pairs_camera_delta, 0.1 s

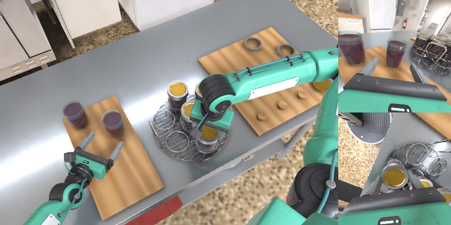R 119 59 858, 2 51 86, -92 -32 22, 72. L -204 91 902, 36 -66 66, 93 30 -21, 92. Base. Camera 882, -2 -52 -86

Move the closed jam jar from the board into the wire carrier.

R: position x=+0 y=+5 z=+8 grip=-10 | L: position x=+0 y=+0 z=+0 | base forward=+0 left=+0 turn_left=+0.0
